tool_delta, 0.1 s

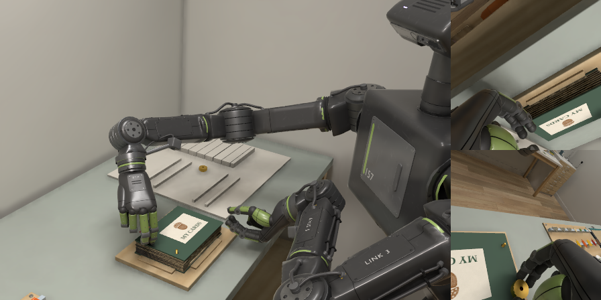R -132 611 848, 4 100 -3, 32 -4 -95, 20, tips 15 29 125, 24 65 126, 6 62 125, -10 40 66, -21 39 59. L 56 590 903, -91 0 42, -5 -99 -11, 14, tips 15 -32 124, 24 -61 125, 6 -61 125, -10 -40 66, -22 -40 59. Base. Camera 1528, 3 42 90, 100 -7 0

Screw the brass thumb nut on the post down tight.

R500500500501499493485t501505499i500499500m501499500r500500500l500500499 L500500500500500500501t500500500i500500500m500500499r500500500l500500500 B500500500
